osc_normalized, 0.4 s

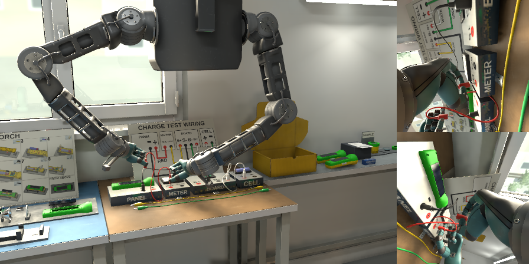R -61 -188 147, -1 85 -53, -100 -1 0, 1, tips 19 34 106, 19 56 108, 7 45 63, -10 43 55. L -60 -109 73, -35 -80 -49, 93 -35 -8, 1, tips 18 -35 106, 20 -56 109, 7 -46 62, -10 -43 56. Base. Camera 1320 -422 543, -93 30 -19, 31 95 -2

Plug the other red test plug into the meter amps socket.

[0.000, 0.000, 0.000, 0.000, 0.000, 0.000, 1.00, 0.000, 0.000, 0.000, 0.000, 0.000, 0.000, 0.000, 0.000, 0.000, 0.000, 0.000, 0.000, 0.000, -0.001, -0.029, 0.000, 0.000, 0.000, 1.00, 0.000, 0.000, 0.000, 0.000, 0.000, 0.000, 0.000, 0.000, 0.000, 0.000, 0.000, 0.000, 0.000, 0.000, 0.000]
